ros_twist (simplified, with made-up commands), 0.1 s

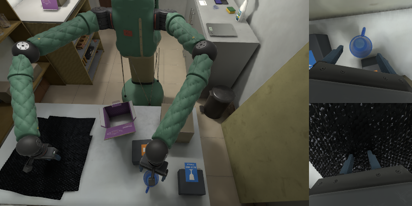R 997 -380 776, 0 0 -100, 3 -100 0, 42. L 1072 172 872, 21 -8 -97, -34 -94 0, 100. Base. Camera 1210 181 1657, -57 -1 -82, -4 100 1

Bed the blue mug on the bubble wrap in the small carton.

right_twist: {linear: {x: 0.007, y: 0.019, z: -0.004}, angular: {x: 0.00, y: 0.00, z: 0.00}}
right_gripper: {position: 0.042}
left_twist: {linear: {x: 0.005, y: 0.006, z: -0.005}, angular: {x: 0.00, y: 0.00, z: 0.00}}
left_gripper: {position: 0.100}
cmd_vel: {linear: {x: 0.000, y: 0.000}, angular: {z: 0.00}}
